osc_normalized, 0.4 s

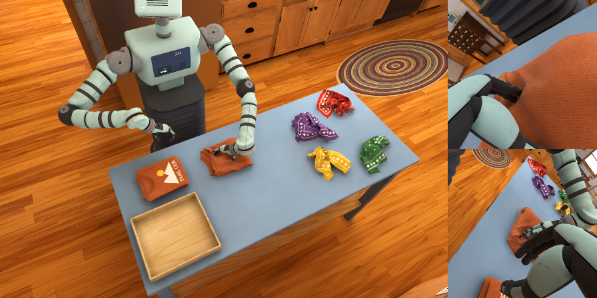R 377 -160 1002, -1 0 -100, 21 98 0, 33, tips 12 16 104, 18 62 105, 3 63 105. L 505 91 860, 0 0 -100, 77 63 0, 81, tips 14 6 104, 18 -90 104, 4 -90 105. Base. Camera 1210 -296 2098, -50 27 -82, 43 90 3

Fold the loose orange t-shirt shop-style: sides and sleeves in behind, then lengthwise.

[0.000, 0.000, 0.000, 0.000, 0.000, 0.000, 0.17, 0.000, 0.000, 0.000, 0.000, 0.000, 0.000, 0.000, 0.000, 0.000, -0.005, -0.008, -0.003, -0.005, -0.006, 0.348, -1.00, 0.000, 0.000, 0.000, 0.000, 0.000, 0.000, 0.000, 0.000, 0.000, 0.000, 0.000, 0.000]
